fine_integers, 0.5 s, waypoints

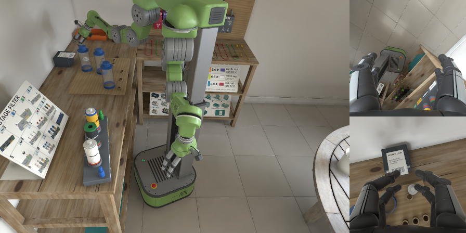R 415 -795 176, 52 -34 -78, -55 -83 -1, 30, tips 18 -23 146, 18 23 147, -18 23 146, -18 -23 147. L 180 508 222, 0 0 -100, 98 20 0, 126, tips 18 74 147, 18 -74 147, -18 -74 147, -18 74 147. Base. Camera 474 953 965, -35 -64 -68, -91 41 8
41494,-79479,17619,26872,-8178,9439,2984,1846,-2278,14628,1842,2305,14688,-1842,2279,14645,-1842,-2310,14666,17959,50841,22247,19914,24275,-23,12610,1842,7400,14657,1842,-7407,14654,-1842,-7407,14654,-1842,7408,14653,0,0,0

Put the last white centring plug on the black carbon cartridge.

39807,-81011,7873,26085,-8451,9967,2997,1846,-2286,14627,1842,2256,14679,-1842,2287,14640,-1842,-2317,14661,17996,50851,22245,19920,24279,-26,12610,1842,7402,14656,1842,-7410,14652,-1842,-7410,14652,-1842,7410,14652,4,-17,-1
